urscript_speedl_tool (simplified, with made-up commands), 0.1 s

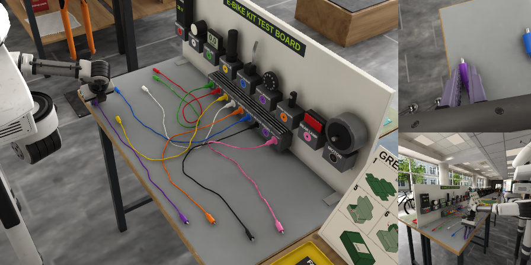R -386 1020 1320, -28 86 43, 84 0 55, 12. Base. Camera 1036, 0 67 75, 100 0 0

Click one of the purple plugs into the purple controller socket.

speedl(in_tool([0.005, 0.008, -0.055, -0.09, 0.01, 0.18]), a=5)
rq_move(255)
set_base([0.000, 0.000, 0.00])
